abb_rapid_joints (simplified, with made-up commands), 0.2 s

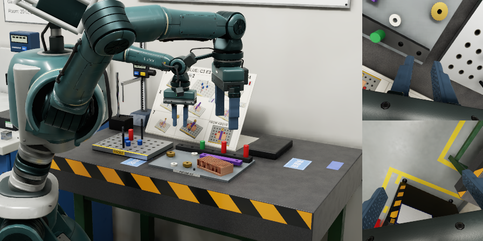R joints -20 135 31 102 -49 85 -150, 411 -304 323, 0 0 -100, 0 100 0, 110. L joints 108 71 -114 103 -86 81 -84, 428 383 114, -1 -1 -100, -91 41 0, 27. Torso joints 364. Base. Camera 88 -1490 659, 17 95 -27, 98 -18 0
T_ROB_R: MoveAbsJ [-20.1,134.8,30.9,101.9,-48.8,84.8,-149.9], v10, fine, tool0;
T_ROB_R: g_MoveTo 110.0;
T_ROB_L: MoveAbsJ [107.7,71.4,-114.5,103.1,-85.7,81.5,-84.4], v10, fine, tool0;
T_ROB_L: g_MoveTo 26.6;
Set_torso [363.8];
Set_base [0.0,0.0,0.0];

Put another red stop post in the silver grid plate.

T_ROB_R: MoveAbsJ [-20.1,134.8,30.9,101.8,-48.7,84.9,-149.9], v10, fine, tool0;
T_ROB_L: MoveAbsJ [105.9,61.5,-113.8,95.3,-82.9,79.3,-81.5], v300, fine, tool0;
Set_torso [362.8];
Set_base [-0.2,0.0,0.0];
